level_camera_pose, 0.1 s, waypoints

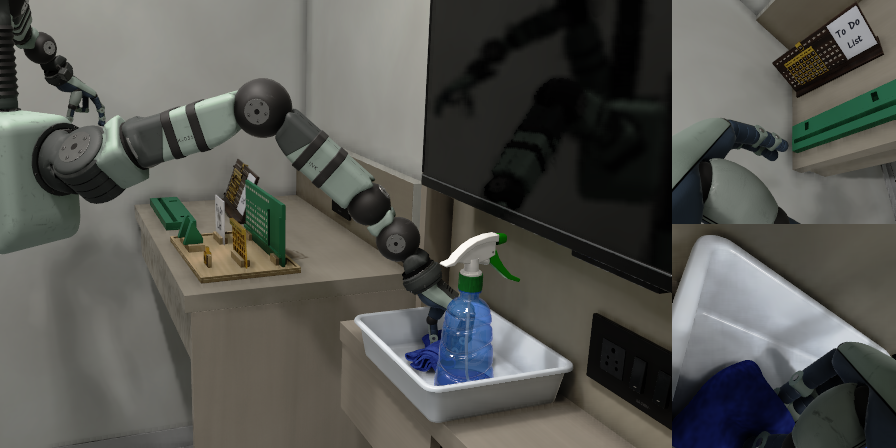R 198 510 1176, -2 100 1, 97 2 -25, 14, tips 12 13 105, 18 40 105, 2 40 106, -11 39 103. L -590 247 1846, 0 100 0, -60 0 -80, 81, tips 13 9 104, 20 -85 105, 5 -88 105, -8 -34 56. Base. Camera 507, 1 25 97, 100 -2 0
R550627544498600501597502475014t500500500i500500500m500500500r500500500 L352562712500600500440500420081t500500500i500500500m500500500r500500500 B500500500

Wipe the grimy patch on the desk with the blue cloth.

R550628543498600501597502475000t503530493i498487494m503492495r500499499 L370572697501600501421502439051t500483501i500518500m500518500
